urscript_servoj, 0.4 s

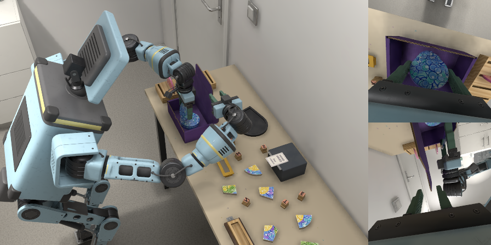R joints 107 24 -35 55 -59 85 118, 662 -129 252, -3 98 -19, -100 -3 0, 35. L joints 133 7 -94 72 -79 90 -114, 569 -2 92, -1 -1 -100, -2 100 -1, 89. Torso joints 303. Base. Camera 138 -1341 1455, 21 67 -72, 94 -34 -4
servoj([1.8692, 0.4239, -0.6039, 0.9685, -1.0242, 1.4910, 2.0621]) # right
rq_move(174) # right
servoj([2.3298, 0.1249, -1.6387, 1.2543, -1.3869, 1.5755, -1.9944]) # left
rq_move(49) # left
set_torso([0.303])
set_base([0.000, 0.000, 0.0000])

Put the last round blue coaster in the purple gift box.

servoj([1.8728, 0.4234, -0.6039, 0.9674, -1.0242, 1.4918, 2.0640]) # right
servoj([2.2920, 0.1087, -1.6762, 1.2091, -1.4065, 1.5300, -2.0281]) # left
rq_move(59) # left
set_torso([0.302])
